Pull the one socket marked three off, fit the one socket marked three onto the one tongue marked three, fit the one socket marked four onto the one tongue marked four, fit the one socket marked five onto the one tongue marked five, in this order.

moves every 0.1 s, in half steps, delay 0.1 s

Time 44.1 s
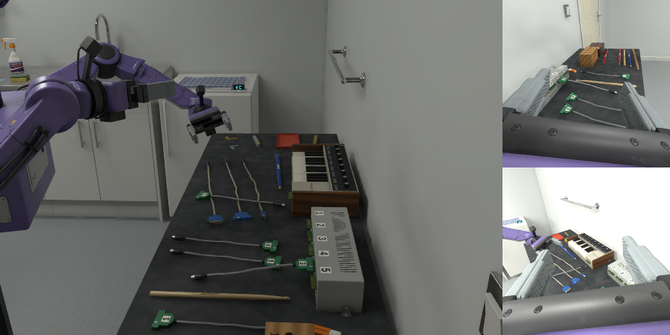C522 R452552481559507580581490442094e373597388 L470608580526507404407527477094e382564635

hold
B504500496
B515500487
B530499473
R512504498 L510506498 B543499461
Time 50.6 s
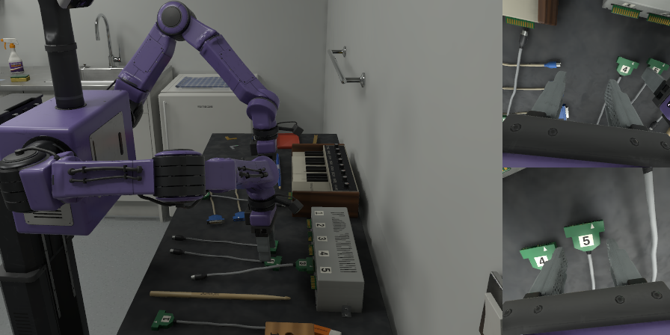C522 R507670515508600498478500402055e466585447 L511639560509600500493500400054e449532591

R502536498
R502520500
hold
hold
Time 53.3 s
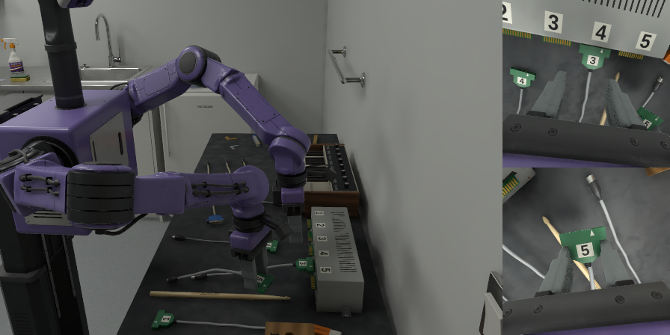C522 R500655464508600497454501411038e444574405 L524647496508600500493500400054e467558552

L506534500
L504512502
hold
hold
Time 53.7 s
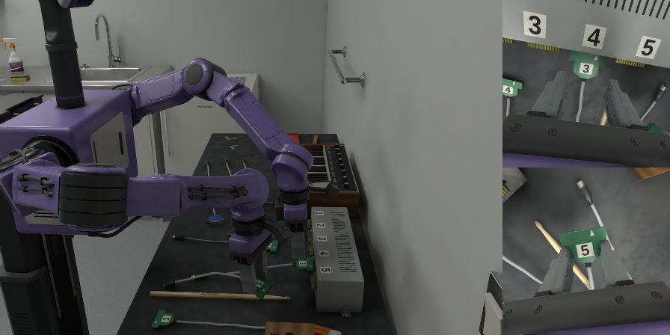C522 R499655462508600496453500412038e443574404 L525654494508600499493500400054e469563551

hold
R500500502
L502510502
L502530500
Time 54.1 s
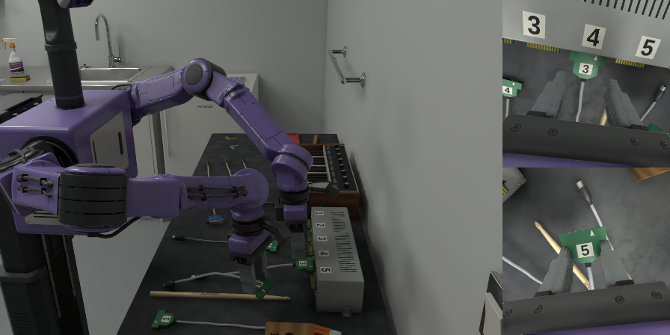C522 R499655462508600496453500412038e443574404 L525654494509600499493500400054e469563551

L504546500
L504554500
L506550500
L504538500
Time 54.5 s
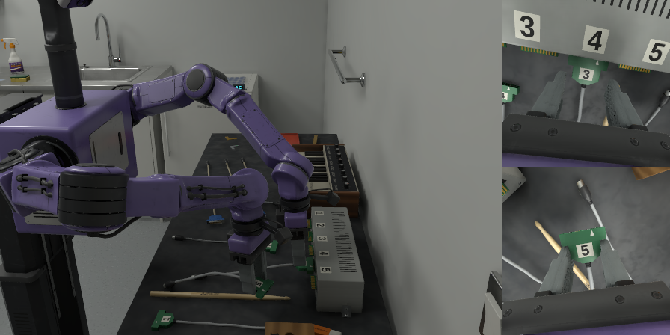C522 R499655462508600496453500412038e443574404 L526660494508600499493500400054e470567550

L502526500
hold
hold
hold
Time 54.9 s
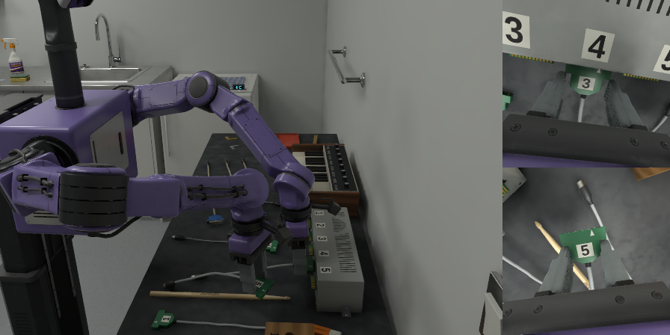C522 R499655462508600496453500412038e443574404 L526665494508600499493500400054e471571549

L500500500500500500460
L498500500500500500460
L498500500500500500460
hold
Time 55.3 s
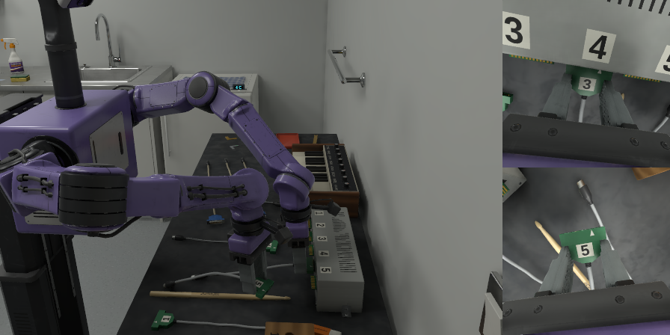C522 R499655462508600496453500412038e443574404 L526665494509600499493500400039e471571549

hold
hold
hold
hold
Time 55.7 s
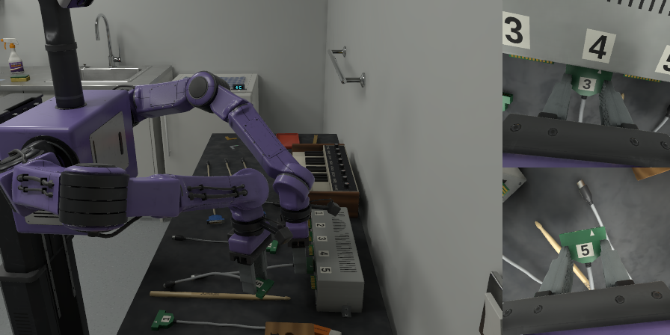C522 R499655462508600496453500412038e443574404 L526665494509600499493500400039e471571549

hold
hold
L492500500
L484498500
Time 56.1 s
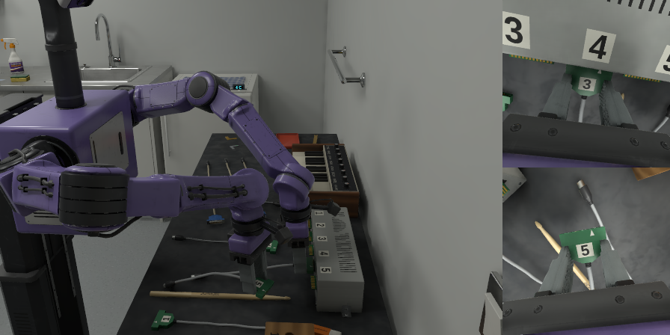C522 R499655462508600496453500412038e443574404 L526665494509600499493500400039e471571549

L476498499
L468498503
L459498519
L453498537
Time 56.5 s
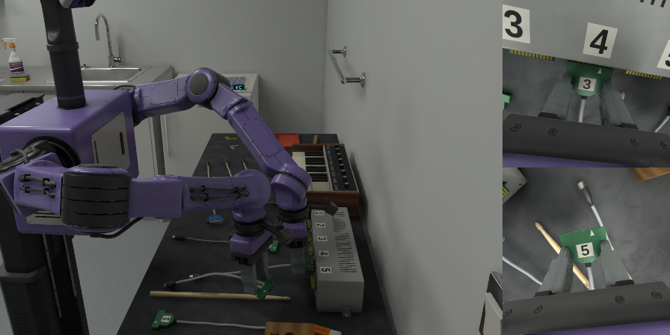C522 R500656462507600496453500412038e443574404 L525666495510599499493500400039e471569550

L474498565
L491500584e502458554
L509500582e504472550
L516500567e505484538
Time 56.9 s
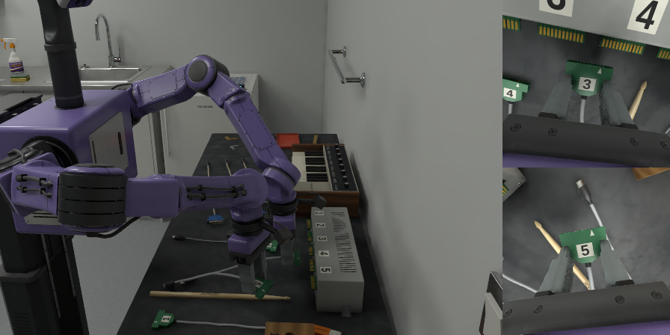C522 R499655462508600496453500412038e443574404 L520665503509600499493500400039e471563556

L515500540
hold
hold
hold
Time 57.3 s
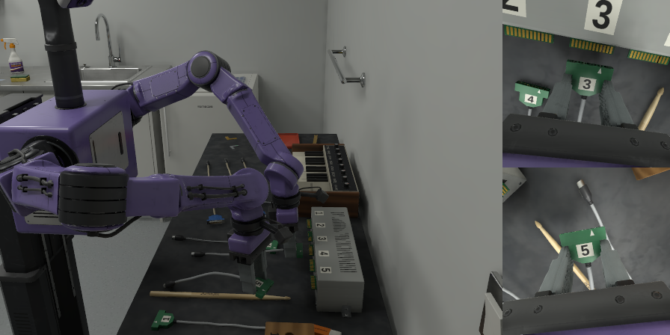C522 R499655462508600496453500412038e443574404 L522665511509600499493500400039e472561561

hold
hold
hold
hold
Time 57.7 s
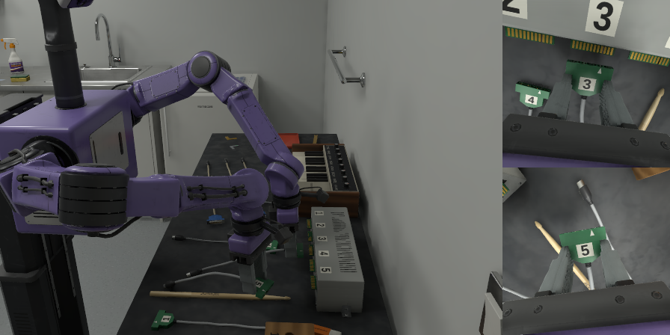C522 R499655462508600496453500412038e443574404 L522665512509600499493500400039e472561561

hold
hold
hold
hold
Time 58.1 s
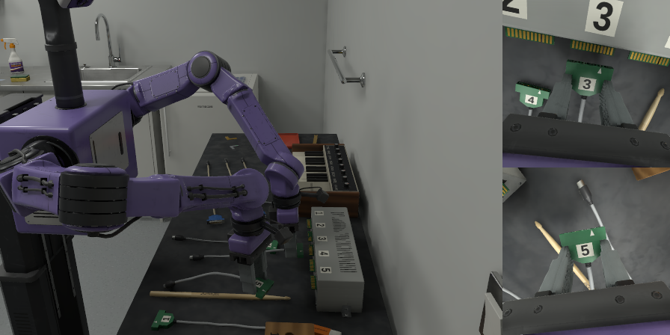C522 R499655462508600496453500412038e443574404 L522665511509600499493500400039e472561561

hold
hold
hold
hold
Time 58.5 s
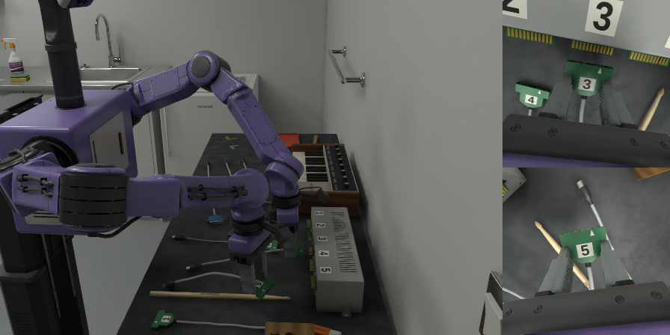C522 R499655462508600496453500412038e443574404 L522665511509600499493500400039e472561561

hold
hold
hold
hold
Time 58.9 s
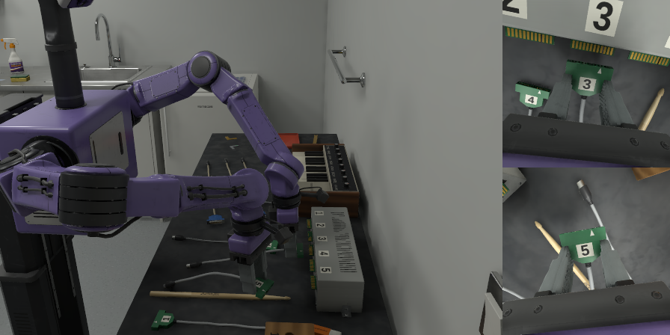C522 R499655462508600496453500412038e443574404 L522665511509600499493500400039e472561561

hold
hold
hold
hold
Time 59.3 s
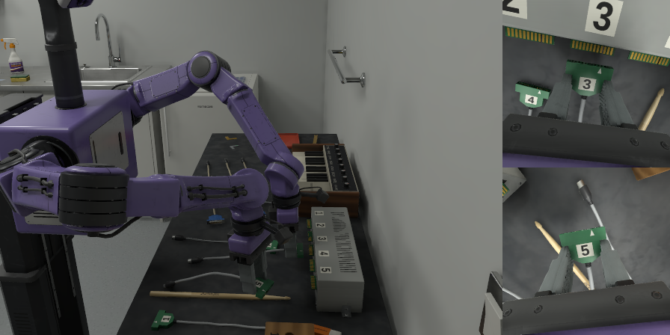C522 R499655462508600496453500412038e443574404 L522665511509600499493500400039e472561561

hold
hold
hold
hold
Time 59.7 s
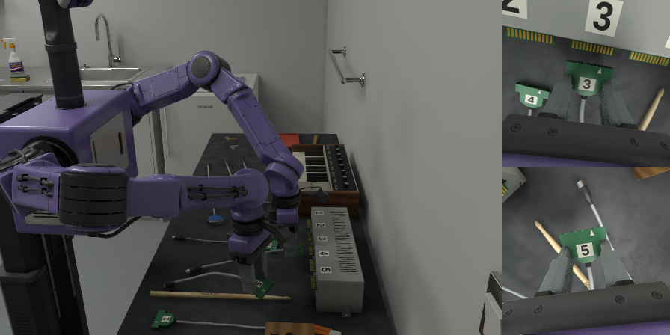C522 R499655462508600496453500412038e443574404 L522665511509600499493500400039e472561561

hold
hold
hold
hold
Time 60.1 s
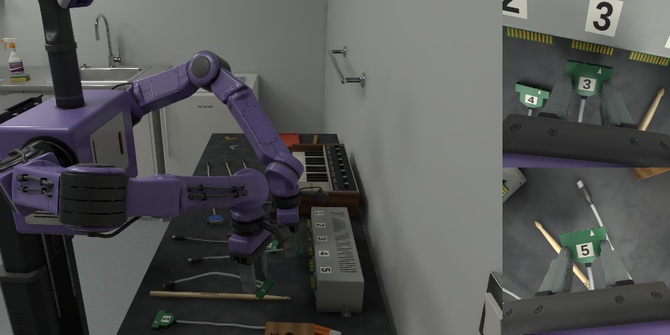C522 R499655462508600496453500412038e443574404 L522665511509600499493500400039e472561561

hold
hold
hold
hold
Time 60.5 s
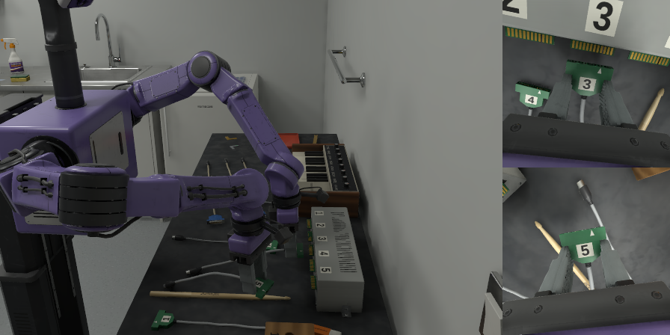C522 R499655462508600496453500412038e443574404 L522665511509600499493500400039e472561561

hold
hold
hold
hold
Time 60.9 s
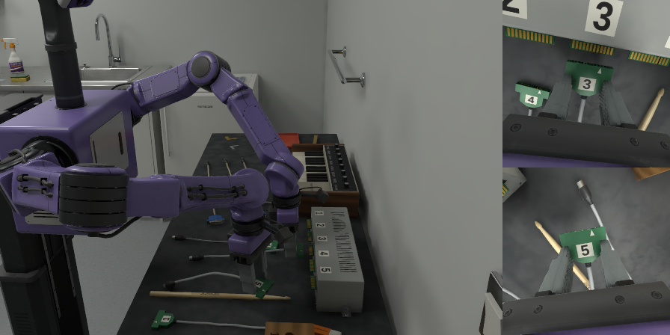C522 R499655462508600496453500412038e443574404 L522665511509600499493500400039e472561561

hold
hold
hold
hold
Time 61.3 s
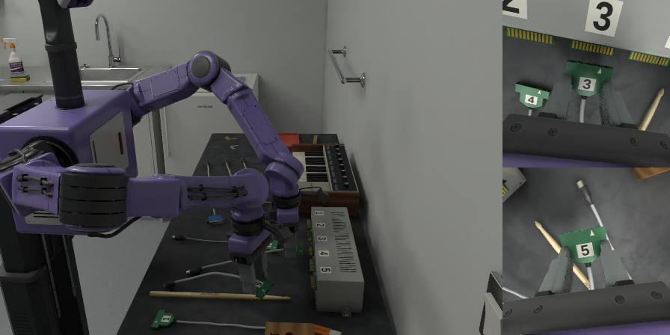C522 R499655462508600496453500412038e443574404 L522665511509600499493500400039e472561561

hold
hold
hold
hold
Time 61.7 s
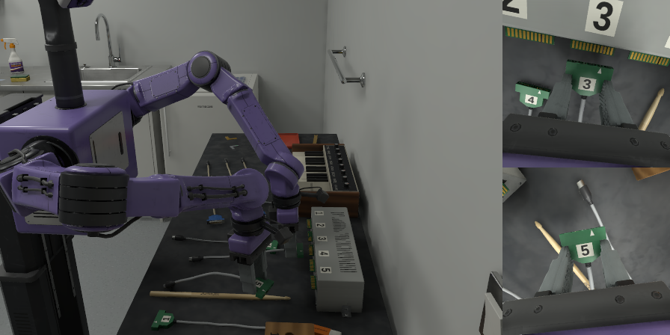C522 R499655462508600496453500412038e443574404 L522665511509600499493500400039e472561561

hold
hold
hold
hold
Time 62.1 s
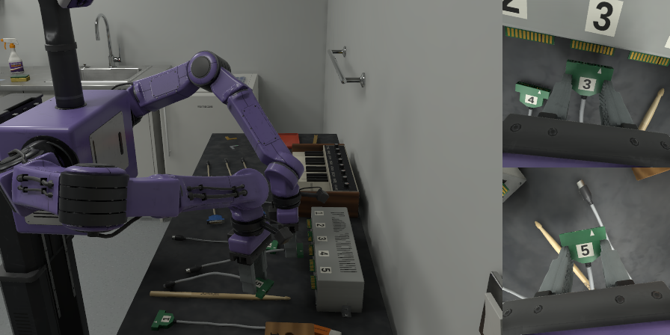C522 R499655462508600496453500412038e443574404 L522665511509600499493500400039e472561561

hold
hold
hold
hold
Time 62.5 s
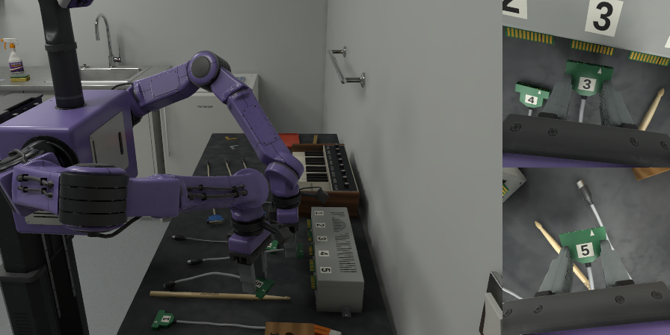C522 R499655462508600496453500412038e443574404 L522665511509600499493500400039e472561561

hold
hold
hold
hold
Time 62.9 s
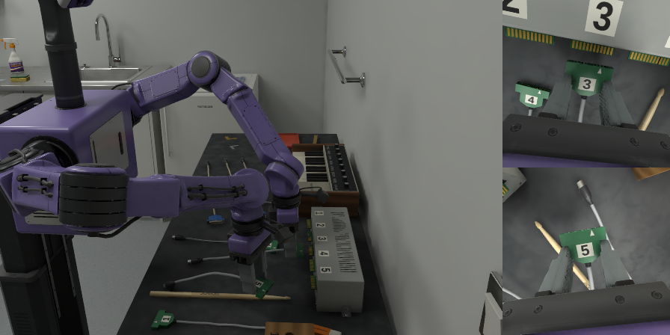C522 R499655462508600496453500412038e443574404 L522665511509600499493500400039e472561561

hold
hold
hold
hold
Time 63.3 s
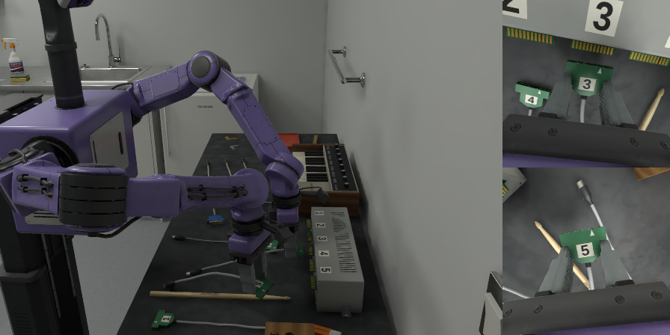C522 R499655462508600496453500412038e443574404 L522665511509600499493500400039e472561561

hold
hold
hold
hold
